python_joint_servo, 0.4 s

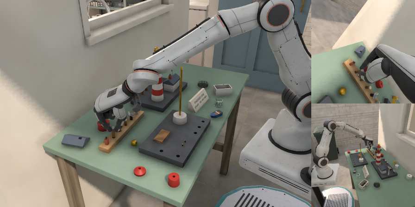R joints -43 25 97 -43 27 25, 602 435 69, 15 -14 -98, 81 58 4, 0, tips 21 49 177, 23 78 178, 9 62 92, -14 58 82, -31 58 74. Torso joints 410. Base. Camera -68 939 666, 57 -64 -51, -76 -65 -2
arm.servo_j([-0.745, 0.428, 1.694, -0.755, 0.477, 0.444])
arm.gripper.move(0.000)
arm.move_thumb(0.021, 0.049, 0.177)
arm.move_index(0.023, 0.078, 0.178)
arm.move_middle(0.009, 0.062, 0.092)
arm.move_ring(-0.014, 0.058, 0.082)
arm.move_little(-0.031, 0.058, 0.074)
torso.move(0.410)
base.move(0.000, 0.000, 0.000)

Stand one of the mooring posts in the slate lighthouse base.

arm.servo_j([-0.816, 0.364, 1.624, -0.912, 0.802, 0.600])
arm.move_thumb(0.023, 0.060, 0.173)
arm.move_index(0.025, 0.066, 0.174)
arm.move_middle(0.009, 0.064, 0.089)
arm.move_ring(-0.014, 0.060, 0.080)
arm.move_little(-0.031, 0.060, 0.072)
